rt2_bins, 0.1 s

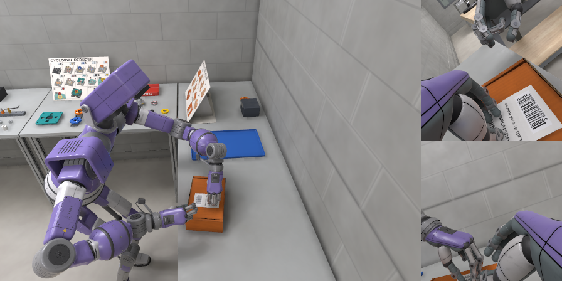R 439 -160 157, 44 78 -45, 88 -28 37, 21, tips 15 29 125, 23 65 125, 7 65 126, -10 40 66. L 523 -62 95, 0 0 -100, -4 100 0, 16, tips 15 -31 124, 24 -62 126, 6 -62 125, -10 -40 66. Base. Camera 578 -895 1093, -6 78 -62, 100 8 0

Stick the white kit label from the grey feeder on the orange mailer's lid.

0 128 123 129 128 128 128 199 128 128 128 128 128 128 128 128 128 128 128 128 128 128 128 128 128 128 210 128 128 128 128 128 128 128 128 128 128 128 128 128 128 128
